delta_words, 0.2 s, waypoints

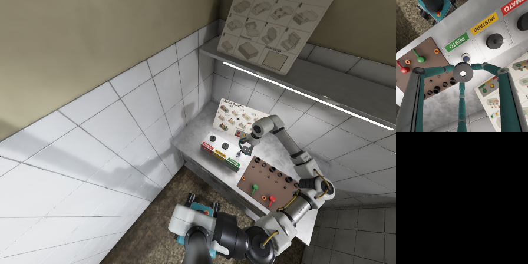R 330 857 391, 0 100 0, 14 0 99, 47, tips 0 -28 199, 28 16 199, -26 15 199. Base. Camera 1094, 0 84 53, 100 1 0

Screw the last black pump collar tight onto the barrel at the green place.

R left 20 down 13 away 7 tipaway 0 close 14t500510497i485493496m515493497 B500500500
